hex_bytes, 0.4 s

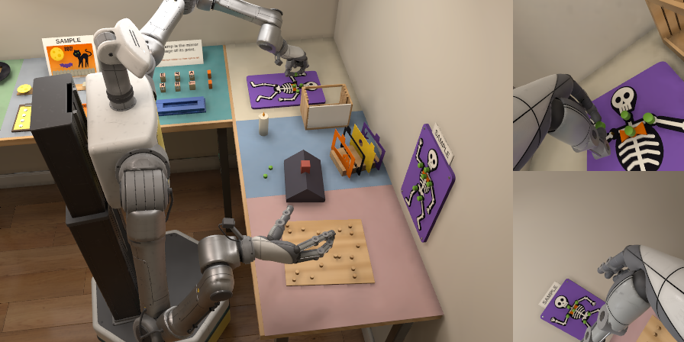R 123 938 669, 68 -2 73, 73 0 -68, 104, tips 9 -10 133, 25 112 135, 7 113 135, -11 113 131. L 154 1184 1561, 2 99 13, -93 7 -35, 2, tips 18 -38 122, 19 -64 123, 7 -48 72, -11 -45 64. Base. Camera 1233, 0 75 66, 100 0 0

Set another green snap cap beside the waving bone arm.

8008008008008008000008008008008008008008008008008008008007F98098DF80480C7E2FF7800800800800800800800800800800800800800800800
